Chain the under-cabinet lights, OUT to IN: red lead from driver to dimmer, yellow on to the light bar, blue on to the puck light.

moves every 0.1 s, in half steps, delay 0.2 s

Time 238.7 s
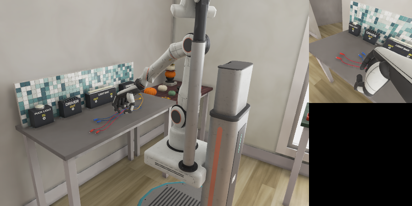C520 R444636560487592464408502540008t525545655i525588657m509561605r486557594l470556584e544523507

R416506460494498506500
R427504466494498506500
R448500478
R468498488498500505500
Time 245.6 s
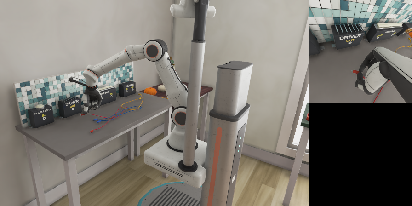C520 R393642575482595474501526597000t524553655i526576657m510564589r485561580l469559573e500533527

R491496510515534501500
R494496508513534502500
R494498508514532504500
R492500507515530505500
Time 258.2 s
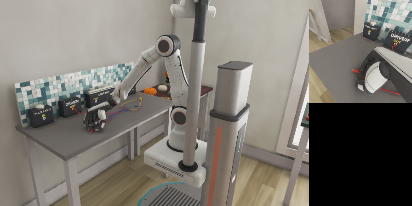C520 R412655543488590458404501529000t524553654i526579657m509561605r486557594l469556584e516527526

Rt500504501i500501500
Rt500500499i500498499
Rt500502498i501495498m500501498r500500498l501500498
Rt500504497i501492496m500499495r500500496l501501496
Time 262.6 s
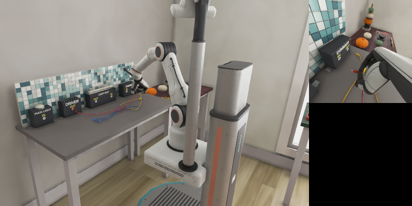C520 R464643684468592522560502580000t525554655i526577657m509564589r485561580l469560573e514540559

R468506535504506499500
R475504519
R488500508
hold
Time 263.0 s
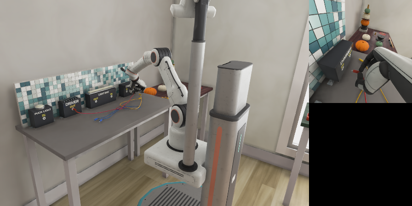C520 R459644694470592525565500576000t524554655i526577657m509564589r485561580l469560573e509548566

Rt500505498i501495498m500500499
R499498498t500503498i501496498m500499501l501499500
Rm500499502r500499501l501499501
R492498503500502500500m500499503r500499502l501499502
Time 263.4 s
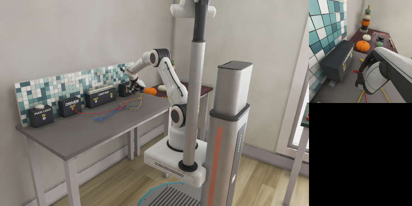C520 R459645694470592526565500576000t524553655i526577657m509564589r485561580l469560573e508548566

R487498507499504498500t500504499m500500503r500499502l501499502
R480498509497504497500
R476498511496504495500
R481498511r500500501
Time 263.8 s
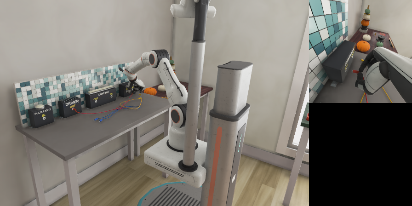C520 R456645696471592525566500575000t524553655i526577657m509563593r486560582l469558575e506551568

R488498508t501505498i501495498r500501500
R491498505500500500500i501495497m500500498r500501498l500501499
R491496505t500504498i500496498r500501498
Rm500500499r500500499l501500500
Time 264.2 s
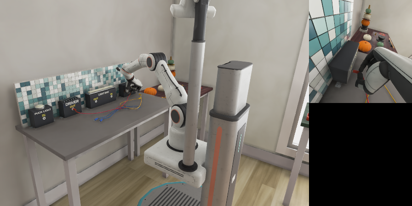C520 R453645698473593524567500574000t524553655i527577657m509563593r486560582l469558574e503555570

Rt501505498i501495498
Ri501494497m500500499l501500500
Rt501506497r500501499l500501499
Rt502508496i502491495l500500499
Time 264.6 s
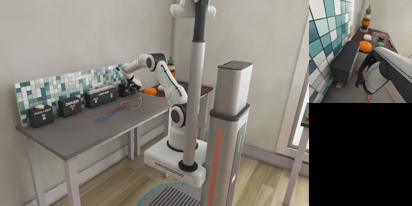C520 R452645698473593524567500574000t523554655i526577657m509563591r486560581l470559574e503555570

R492498501t503514493i503486492m500500501
R484498503t504519490i504482489
R481496507m500500499
R479496507i504481488m500501498r499500499l500501499
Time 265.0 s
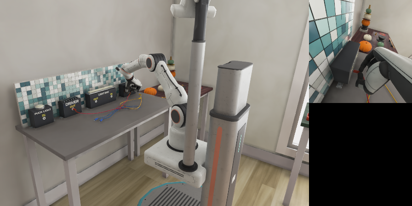C520 R452645698473593524568500574000t524554655i526577657m509563591r486561581l469559573e502556571

R485496505
hold
hold
R494496502
R499496498t504518490
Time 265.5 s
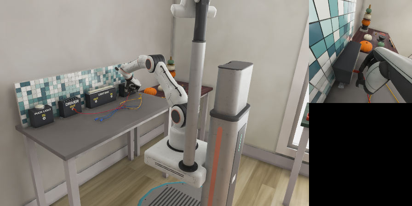C520 R451645699473593524568500573000t523555655i526577657m509564589r485561580l468560572e502557572

R501496497t503513493i503487492m500500503r500499502l501499502
Rt502502497i501499496m500499505r501495505l502497507
Rt501495500i499507499m499498513r501497512l501498507
Rt500493500i498508499m499499509l500499505
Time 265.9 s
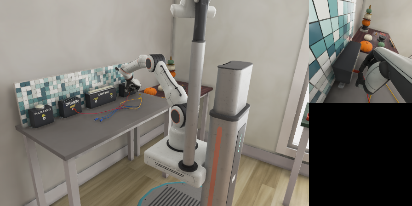C520 R451645699473593525567500574000t524555654i527578657m509564592r486559583l469558575e502556571

R499496498500500500500t500493501i498508501m500500504r500500506
Rt500497501i499503501m500500503r500500503l500500502
R502498499i500500501m500499505l500500502
Rt500501500i500499500m500500503l501500502
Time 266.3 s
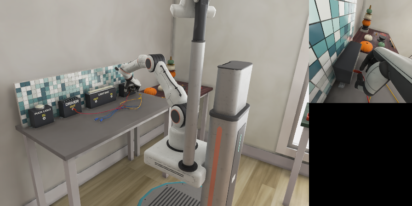C520 R450645699473593524567500574005t524548655i525586657m509562601r486557593l469557581e502557571

Rm500500502l501500502
hold
Rl500499501
Rl500499501
hold
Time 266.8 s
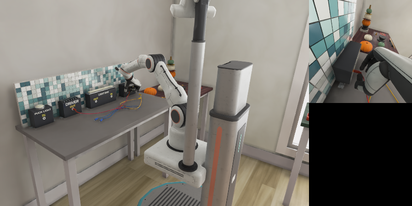C520 R451645699473593524567500574004t524548655i525586657m509561605r486557594l470555584e502557571

Rl501499501
hold
R499496496
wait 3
R505490496t500494500i499505500
R511478490t500493500
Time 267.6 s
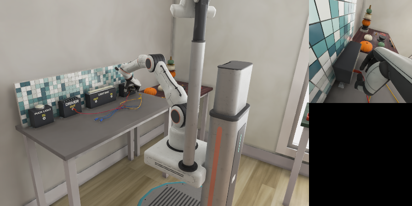C520 R450645699473593524567500574004t524548655i525586657m509561605r486557594l470555585e502556571

R527462480
R543458470
R561468474
R576486488501502502500t500503500i500497499
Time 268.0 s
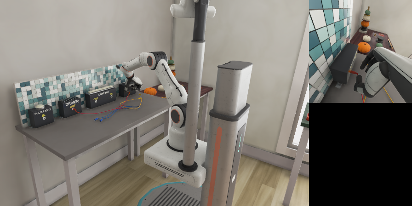C520 R457637694473593525567500574013t524542655i524591657m509562605r486557594l470555585e506550566

R583508518504504505500t500506499m500500499r500500499l500500499
R582524541505504507500t500503500i500498500m500501500r499500500l500501500
R575532546504504505500t500502499i500499499r499500500
R565528539505504502500t501503499i501496498m500500497r500501497l500501497
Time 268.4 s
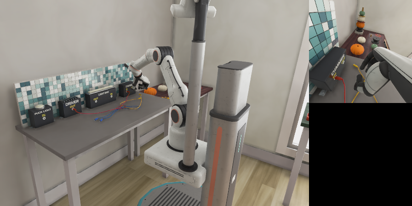C520 R475640700470591528569501572008t524546654i525589657m509562605r486557594l470556584e514545565

R543516527505504502500t501506498i501494497m500499495r500500496l501500496
R526510514m500500495r500500496l501501496
R513504506t499496502i499503502m500500503r500500503l500500502
Rm500500503r500500503
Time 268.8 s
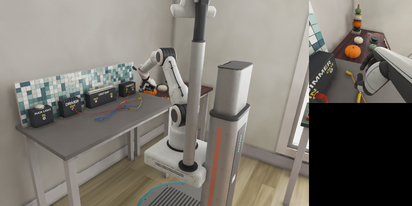C520 R483644705469590530570500571000t525551652i526584654m509562600r486557590l470556581e517547569

R499496498m500500503r500500503
Rm500500502r500500501l500499502
Rl501499501
hold
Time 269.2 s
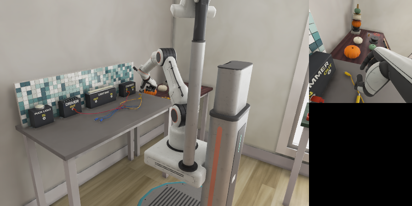C520 R483644705469590530570500571008t524545655i525588657m509561605r486557594l470555585e517547569

R501498496500502500500
R502498493500506500500
R502496487501512502500
R501496478501520502500
R501496472500528500500
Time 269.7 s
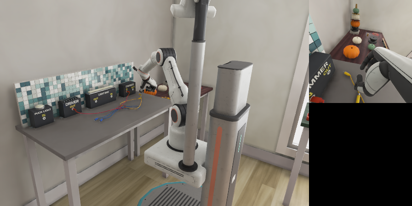C520 R483644704470590532574501568008t524545655i525588657m509561605r486557594l470555584e517547569

R501496468501534502500
R503496465499536503500
R504498465499536503500
R503498465498538501500
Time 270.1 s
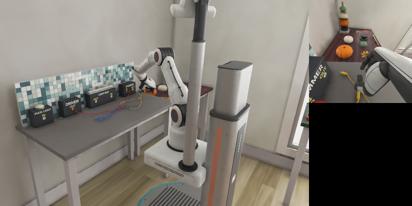C520 R484643698477589538587502549008t524545655i525588657m509561605r486557594l470555584e513547567

R503498465498538501500
R501498466499538503500
R503498465499536503500
R503500465498536501500
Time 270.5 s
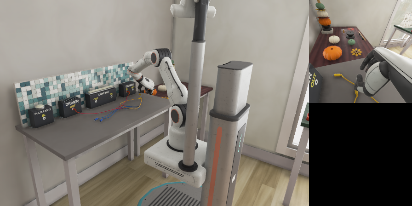C520 R485643691487589543597503522008t524545655i525588657m509561605r486557594l470555584e509548567

R503500467498538501500
R502500470499538503500
R503500467499536503500
R503500467498538501500
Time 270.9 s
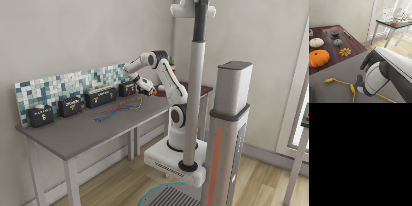C520 R486643684498589545600504495008t524545655i525588657m509561605r486557594l470555584e505552568

R503500467498536501500
R503500467499536503500
R504500469499538503500
R503500471499536503500
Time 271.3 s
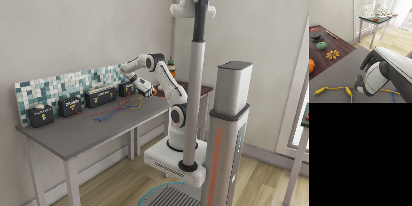C520 R488643677510589544595506468008t524545655i525588657m509561605r486557594l470555584e502557571

R503502473499530503500
R503500480498524501500
R504500486498516501500
R502500493498508501500
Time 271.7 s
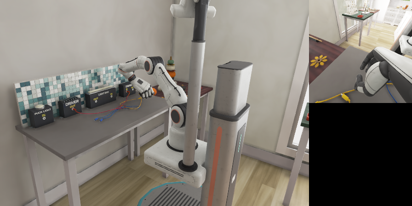C520 R489643672519590540585506447008t524545655i525588657m509561605r486557594l470555584e500562574

hold
R501498497500500500500
hold
hold
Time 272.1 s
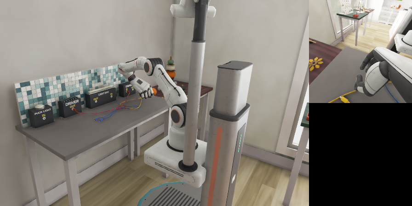C520 R489644671520590539583506444008t524545655i525588657m509561605r486557594l470555584e500563575

B504502500
B515508500
B529514500
B538519500
